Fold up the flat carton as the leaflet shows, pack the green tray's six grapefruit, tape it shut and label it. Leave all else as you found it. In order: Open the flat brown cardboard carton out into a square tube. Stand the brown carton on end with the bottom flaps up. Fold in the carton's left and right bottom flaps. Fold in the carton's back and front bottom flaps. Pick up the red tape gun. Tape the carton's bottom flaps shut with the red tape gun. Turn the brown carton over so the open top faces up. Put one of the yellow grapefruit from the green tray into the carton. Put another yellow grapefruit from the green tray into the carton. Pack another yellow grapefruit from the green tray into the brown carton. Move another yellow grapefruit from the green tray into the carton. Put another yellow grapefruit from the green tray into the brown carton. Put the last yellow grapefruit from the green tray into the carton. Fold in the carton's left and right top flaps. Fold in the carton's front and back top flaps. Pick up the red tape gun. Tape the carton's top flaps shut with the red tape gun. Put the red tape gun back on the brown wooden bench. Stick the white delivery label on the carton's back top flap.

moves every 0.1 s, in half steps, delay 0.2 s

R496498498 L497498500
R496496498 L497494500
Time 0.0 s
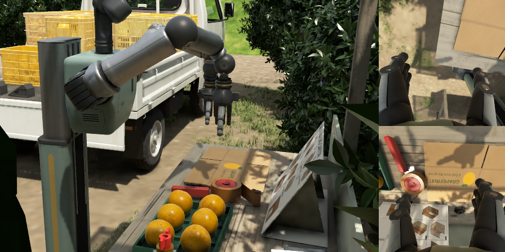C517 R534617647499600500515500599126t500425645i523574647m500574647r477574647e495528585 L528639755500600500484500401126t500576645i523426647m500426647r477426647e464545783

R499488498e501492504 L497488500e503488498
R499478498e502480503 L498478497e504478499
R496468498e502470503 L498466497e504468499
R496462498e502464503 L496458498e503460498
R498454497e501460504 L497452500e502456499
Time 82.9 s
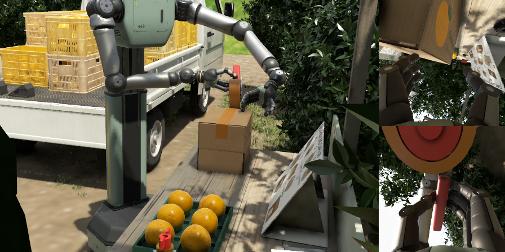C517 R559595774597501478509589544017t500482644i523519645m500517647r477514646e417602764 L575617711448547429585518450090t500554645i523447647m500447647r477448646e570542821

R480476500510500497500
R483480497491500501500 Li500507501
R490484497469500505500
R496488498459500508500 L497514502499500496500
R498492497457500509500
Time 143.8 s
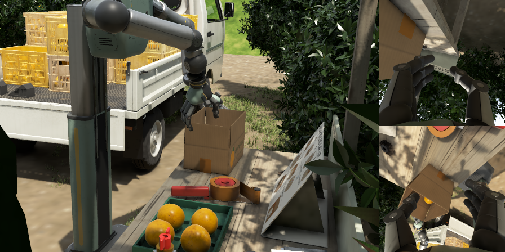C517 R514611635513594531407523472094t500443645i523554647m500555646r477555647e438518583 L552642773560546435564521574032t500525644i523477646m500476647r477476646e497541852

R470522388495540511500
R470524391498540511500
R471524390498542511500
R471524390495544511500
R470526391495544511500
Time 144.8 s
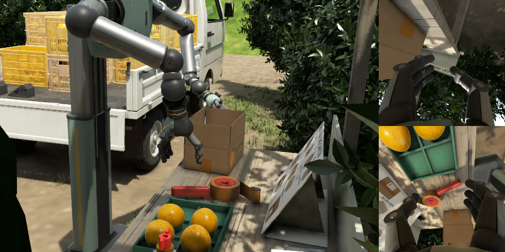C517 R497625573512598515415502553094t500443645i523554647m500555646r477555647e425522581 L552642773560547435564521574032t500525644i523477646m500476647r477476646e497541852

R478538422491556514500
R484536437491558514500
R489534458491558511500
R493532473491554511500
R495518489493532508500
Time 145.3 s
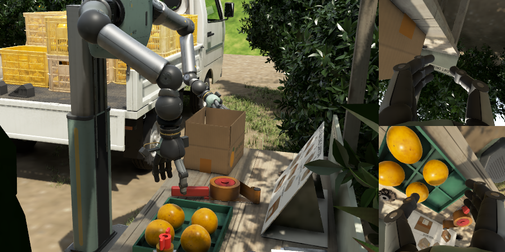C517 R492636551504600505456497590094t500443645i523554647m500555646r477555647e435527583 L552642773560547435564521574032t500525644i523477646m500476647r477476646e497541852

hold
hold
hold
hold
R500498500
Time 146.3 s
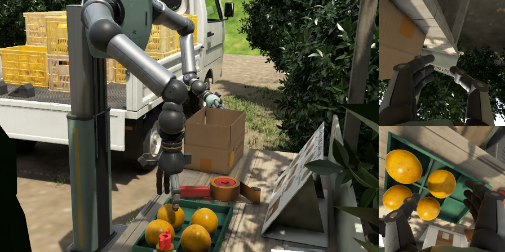C517 R491650549500600501475499597083t500449645i523551647m500550647r477552647e443536586 L552642773560547435564521574032t500525644i523477646m500476647r477476646e497541852

Rt500497500i500489500m500489500r500489500
Rt500495500i500499500m500499500r500499500
Rt500505500i500499500m500498500r500500499
R499502498t500517499i500496499m500496500r500496499
Rt500522498i500491499m500489499r500492499
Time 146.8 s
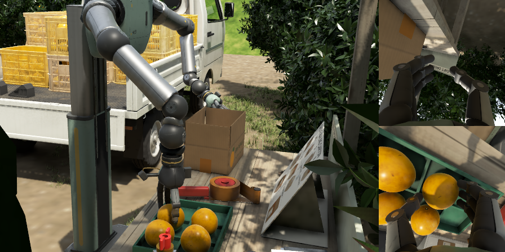C517 R491655549500600501475499597075t500450645i523539647m500542647r477540647e444539587 L552642773560546435564521574032t500525644i523477646m500476647r477476646e497541852

Rt500518498m500486499
Rt500522497i500484498m500479498r500489499
hold
Rt500522496m500480497r500490498
R498488501
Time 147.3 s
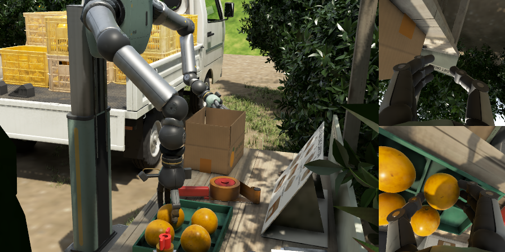C517 R491656549500600501475499597069t500456645i523537647m500542647r477535646e444539587 L552642773560547435564521574032t500525644i523477646m500476647r477476646e497541852

R498474501
R498454501
R498432501r500494499
R503416518496500501500
R511412549488502501500
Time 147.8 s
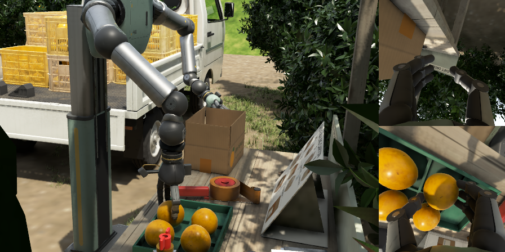C517 R491649549500600501475499597067t500456645i523536647m500541647r477533646e440533585 L552642773560547435564521574032t500525644i523477646m500476647r477476646e497541852

R518418576484504502500e466458488
R526428593486504501500e488464494
R530440602488502501500
R530448605491502501500
R531452606491502501500
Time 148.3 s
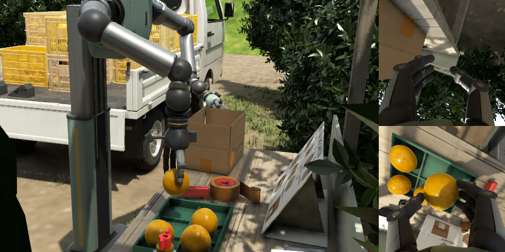C517 R496628565499599489477510597067t500456645i523536647m500541647r477533646e432522582 L552642773560546435564521574032t500525644i523477646m500476647r477476646e497541852

R531454606493502500500e553480511
R529456608493502500500e567460518 Le503502498
R529458610493502500500e583446529
R529462608494502502500e589450537
R529462608494502502500e595444549
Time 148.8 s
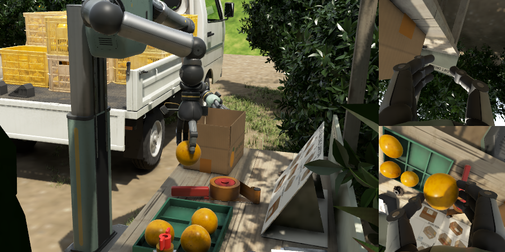C517 R506616594498598480478519596067t500456645i523536647m500541647r477533646e447514586 L552642773560546435564521574032t500525644i523477646m500476647r477476646e498541852

R528464606493502500500e596440561
R529466608493502500500e599446574
R529468608493502500500e594448585
R529470608493502500500e588452594
R530470612493502500500e585446613
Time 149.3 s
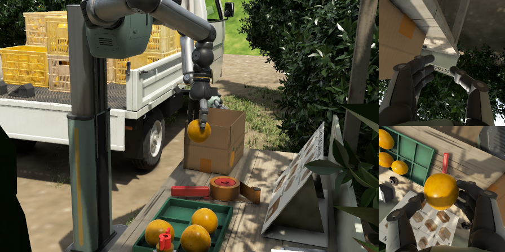C517 R515606624497596473480526594067t500456645i523536647m500541647r477533646e473499603 L552642773560546435564521574032t500525644i523477646m500476647r477476646e498541852

R530472612493502500500e577454619
R530476609491502501500e565464623
R530478609493502500500e555476626
R530482609491502501500e545480636
R530488609490502500500e537490642
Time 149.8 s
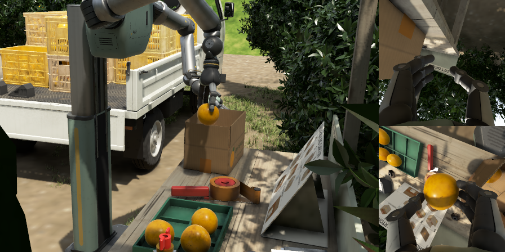C517 R524599654496594465481533592067t500456645i523536647m500541647r477533646e493487635 L552642773560546435564521574032t500525644i523477646m500476647r477476646e498541852

R531500606487502499500e533516644
R527520602483504500500e530548646
R522554573486502501500e525570626
R513588525493500500500e520586562
R508608487e519596519
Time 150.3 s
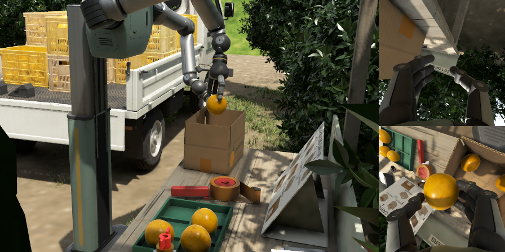C517 R533601684493589454484544588067t500456645i523536647m500541647r477533646e502494672 L552642773560546435564521574032t500525644i523477646m500476647r477476646e498541852

R507616475e514598505
R506608478e506600505
R505602484e502600506
R506596488e495604506 Le502500499
R506592491e489606508
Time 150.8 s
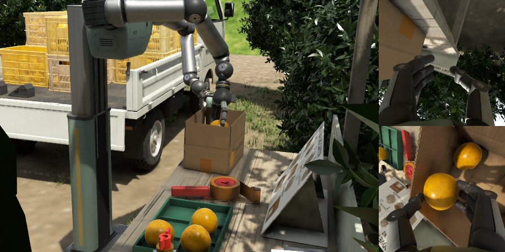C517 R536632681492588453484546587067t500456645i523536647m500541647r477533646e505521675 L552642773560547435564521574032t500525644i523477646m500476647r477476646e498541851

R503578490e484590509
R502558489e485568513
R500542493e486552515
R498528497e489538513
R497514500e492524506
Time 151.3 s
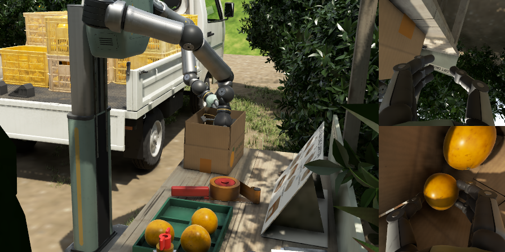C517 R537653679492588453484546587067t500456645i523536647m500541647r477533646e501543677 L552642773560547435564521574032t500525644i523477646m500476647r477476646e498541852

Re496512505
hold
R497498500
hold
hold
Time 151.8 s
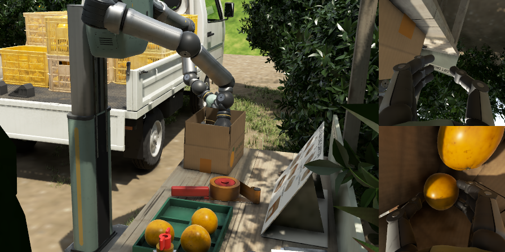C517 R537657679493588453484546587067t500456645i523536647m500541647r477533646e500546678 L552642773560546435564521574032t500525644i523477646m500476647r477476646e498541852

R496496498t500511499i500494499m500491499r500497500
Rt500499500i500499500m500499500r500499500
R498494497i500501500m500501500r500501500
R497488500
R491460509t500501500i500501500m500501500r500501500
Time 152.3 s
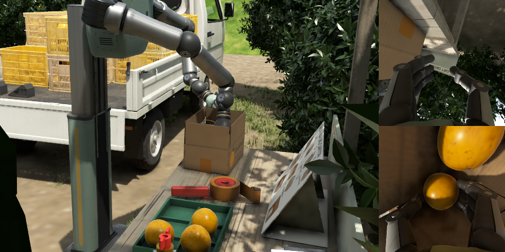C517 R537657679493588453484546587071t500453645i523537647m500542647r477534646e500546677 L552642773560546435564521574032t500525644i523477646m500476647r477476646e498541852

R486428518t500499500i500501500m500501500r500502500
R484404522t500496500i500507500m500505500r500508500
R482390523t500492500i500512500m500508500r500514500e518414487
R484386519t500490500i500514499m500510500r500516500e513400498
R487388517t500490500i500512499m500509500r500513500e504398509 Le500500500
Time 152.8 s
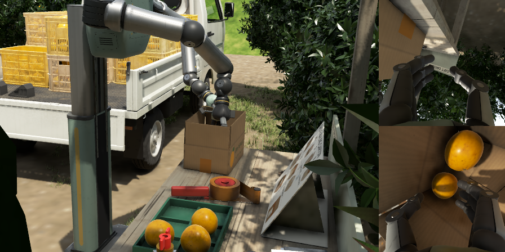C517 R535636684494588453484546587078t500451645i523543647m500546647r477541646e504530672 L552642773560546435564521574032t500525644i523477646m500476647r477476646e498541852

R491388514t500494500r500508500e498400511
R492394506t500498500e493404510
R490420465m500501500e488406487
R488446419499504498500t500501500e484412457
R485474392502514493500e485444422
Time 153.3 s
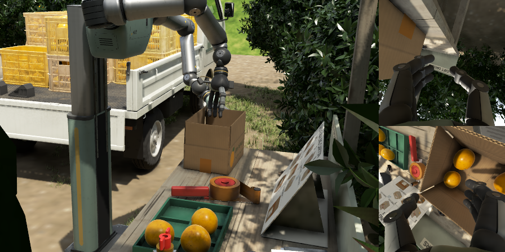C517 R533608684494588452484546587094t500443645i523555646m500555647r477554646e503501670 L552642774560546435564521574032t500525644i523477646m500476647r477476646e497541852

R484490380507524485500e484470393
R484502380509532481500e477484381
R483506381509536479500e469492379 L499498498
R482510387509534479500e463508381
R482512384506532478500
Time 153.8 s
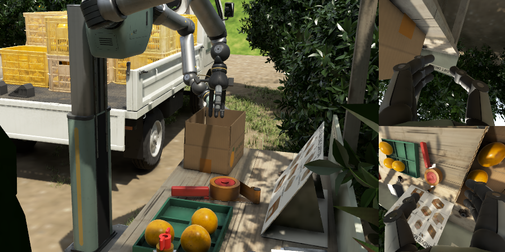C517 R529606653496591458510542590093t500444645i523555646m500555647r477554646e496491642 L552642773560547435564521574032t500525644i523477646m500476647r477476646e497541852

R484516383507532480500
R485518385507530480500e438526392
R485520387506530481500e432542394
R485520387506530481500e423552398
R484522383507530480500e413556405
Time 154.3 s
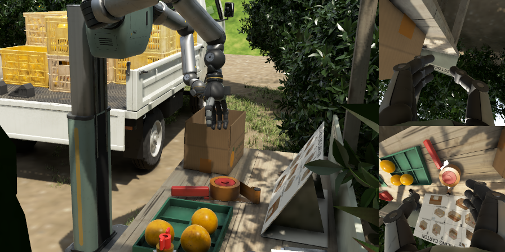C517 R526611622502594465544531584093t500444645i523555646m500555647r477554646e480497610 L552642773560546435564521574032t500525644i523477646m500476647r477476646e497541852

R482524384507528480500e410558417
R483526389506528481500e412554433
R485528387507530480500e417548447 L497498500
R485530387507532480500
R485530387507532480500
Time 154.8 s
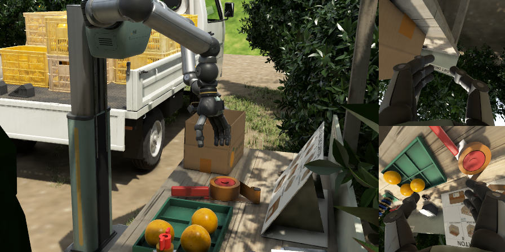C517 R522618590510595470571515569093t500444645i523555646m500555647r477554646e455512589 L552642773560546435564521574032t500525644i523477646m500476647r477476646e497541852

R484534390508532477500
R485536392508534477500
R488538395506528481500
R488544399504520485500
R487558408
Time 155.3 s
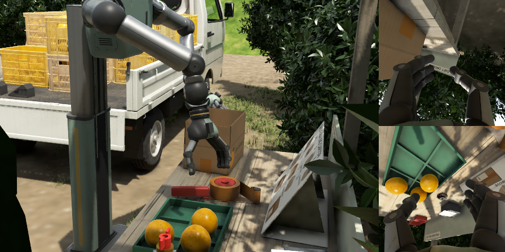C517 R518628560519594472589495545093t500444645i523555646m500555647r477554646e441520584 L552642773560547435564521574032t500525644i523477646m500476647r477476646e497541852

R489564421500502497500
R495542456
R499512491
R498498504499500498500
R498496504
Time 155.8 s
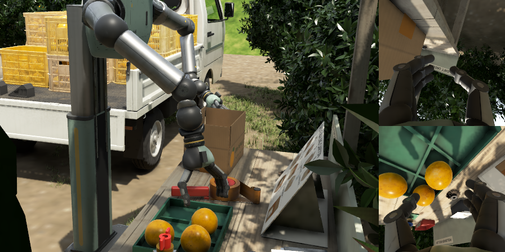C517 R516641543521594472591492540093t500444645i523555646m500555647r477554646e443528585 L552642773560547435564521574032t500525644i523477646m500476647r477476646e498541852

hold
hold
R500500503
R501500504
hold
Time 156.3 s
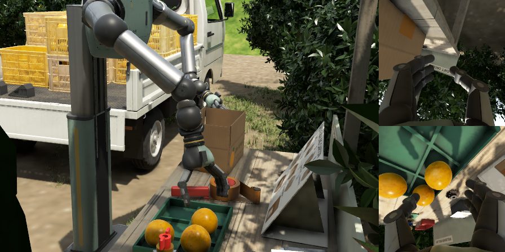C517 R516641543521594472591491540093t500444645i523555646m500555647r477554646e443528585 L552642773560547435564521574032t500525644i523477646m500476647r477476646e498541852

hold
hold
R496544498t500503500i500496500m500498500r500497500
R496584495t500506500i500493500m500495500r500493500
R496574495t500509500i500490500m500491500r500490500
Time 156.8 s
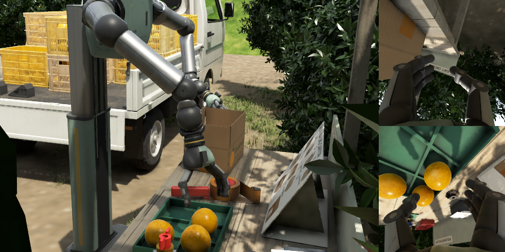C517 R516644544521594472591491540093t500444645i523554646m500555647r477554646e445530586 L552642773560546435564521574032t500525644i523477646m500476647r477476646e498541852

R499544498t500510500i500489500m500489500r500489500
R497516500t500508500i500489500m500489500r500489500
Rt500494500i500488500m500489500r500489500
Rt500499500i500499500m500499500r500499500
Rt500510500i500499500m500496500r500498500
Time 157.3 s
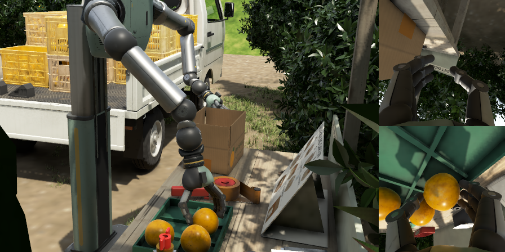C517 R516656543521594472591491540075t500451645i523539646m500544647r477539646e449538589 L552642773560546435564521574032t500525644i523477646m500476647r477476646e498541852

Rt500520498i500495499m500492499r500495499
Rt500520498i500492499m500489499r500493499
Rt500523497i500485498m500482498r500488498
Ri500485498m500481497r500488498
R497498502502500499500t500522497i500485498m500481498r500488499
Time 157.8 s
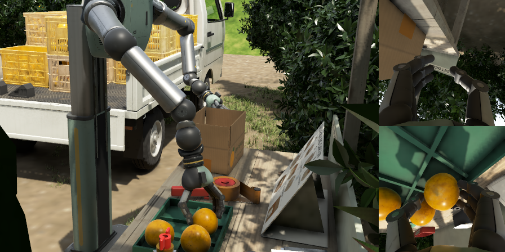C517 R516656543521594472591491540071t500455645i523538646m500543647r477536646e449538589 L552642773560547435564521574032t500525644i523477646m500476647r477476646e498541852

R498494501r500490499
R498480501t500523497r500491499
R498464501
R498442501
R499424506
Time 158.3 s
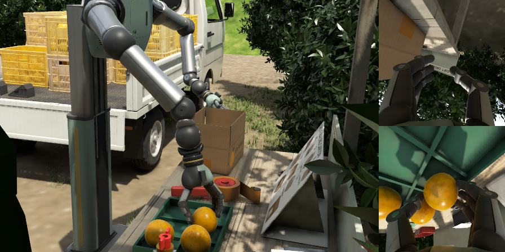C517 R515653543522594473591491540068t500455645i523535646m500541647r477533646e447536588 L552642773560547435564521574032t500525644i523477646m500476647r477476646e497541852

R503416535e475448483
R508416569e478446487
R513426592501496502500
R513440602504494499500
R515450608508486497500
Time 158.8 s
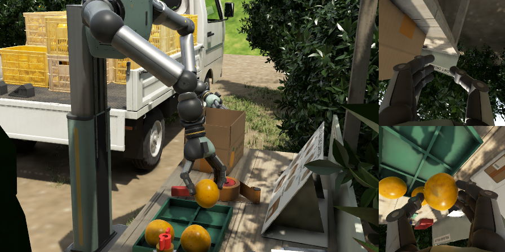C517 R518632555522594473591491541068t500455645i523535646m500541647r477533646e439523583 L552642773560546435564521574032t500525644i523477646m500476647r477476646e497541852

R515454608512478496500
R513456609515476497500
R514458611516476495500e500484500
R515460613514478495500e507484502
R515462613514478495500e514488502
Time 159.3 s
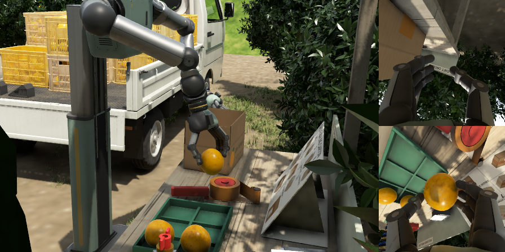C517 R522620585529595488581482556068t500455645i523535646m500541647r477533646e435519582 L552642773560546435564521574032t500525644i523477646m500476647r477476646e498541852

R515464615514478495500e518490504
R514466611512480496500
R514468611512480496500
R514468611512478496500
R514470611512480496500e542490514
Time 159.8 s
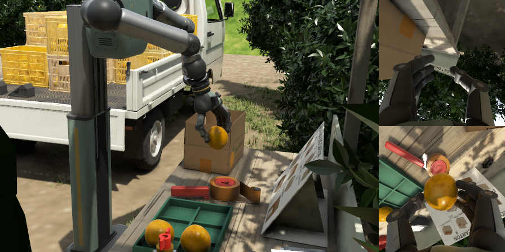C517 R528611617534594505568472568068t500455645i523535646m500541647r477533646e440516583 L552642773560546435564521574032t500525644i523477646m500476647r477476646e497541852

R514470611512480496500
R514472611512480496500
R515474613515478497500
R515474613514478495500e552496524
R514476611514480495500e556494529
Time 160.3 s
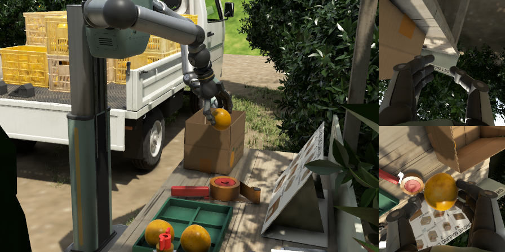C517 R533603648535591522552462576068t500455645i523535646m500541647r477533646e452515588 L552642773560546435564521574032t500525644i523477646m500476647r477476646e497541852

R514478611514478495500
R515480613514476495500
R517482614515476494500
R516484610515476494500e556510543
R514488614514478495500e561508550
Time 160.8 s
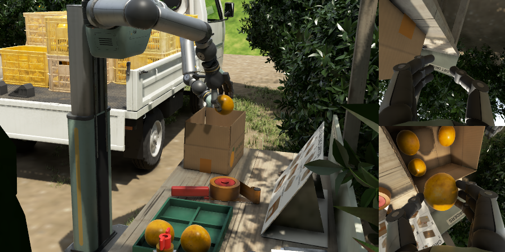C517 R538598680532586541533450580068t500455645i523535646m500541647r477533646e467516596 L552642773560547435564521574032t500525644i523477646m500476647r477476646e497541852

R514494611510484497500e563514556
R513510609506492498500e566520566
R514532597e562530571
R514568559e541548552
R513600518502500499500e519564533
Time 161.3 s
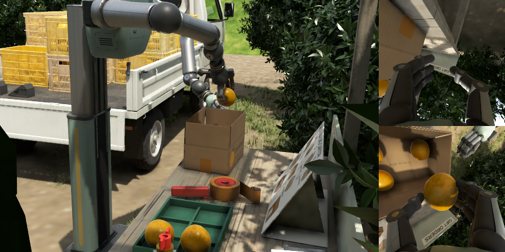C517 R543601711528582551522443579068t500455645i523535646m500541647r477533646e485520612 L552642773560546435564521574032t500525644i523477646m500476647r477476646e498541851

R512614499e508572524
R515610497e507570530
R512610499e508566534
R511602502e506560535
R511594502e500560534
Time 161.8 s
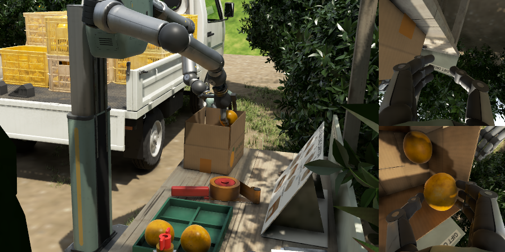C517 R548630714528581551522443579068t500455645i523535646m500540647r477533646e489538621 L552642773560547435564521574032t500525644i523477646m500476647r477476646e497541852

R509586499e502554536
R505570496e501542532
R502554496e499534526
R500534497e499522518
R497520500
